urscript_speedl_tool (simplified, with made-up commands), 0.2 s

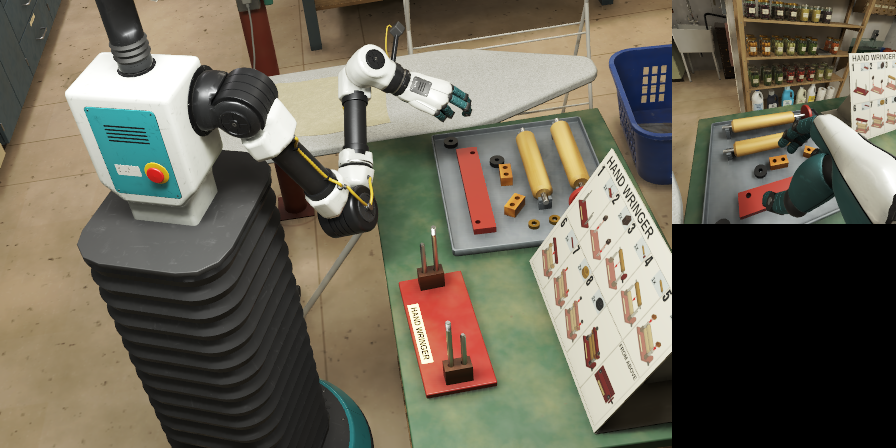R 101 1095 1570, 38 84 40, 82 -11 -56, 59, tips 15 10 125, 24 83 126, 6 83 125, -10 40 66, -22 39 59. Base. Camera 1291, -9 66 74, 99 14 0

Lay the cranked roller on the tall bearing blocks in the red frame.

speedl(in_tool([0.017, 0.163, 0.119, 0.10, -0.39, -0.26]), a=5)
rq_move(98)
set_thumb([0.000, 0.000, 0.000])
set_index([0.000, 0.000, 0.000])
set_middle([0.000, 0.000, 0.000])
set_ring([0.000, 0.000, 0.000])
set_little([0.000, 0.000, 0.000])
set_base([0.000, 0.000, 0.00])
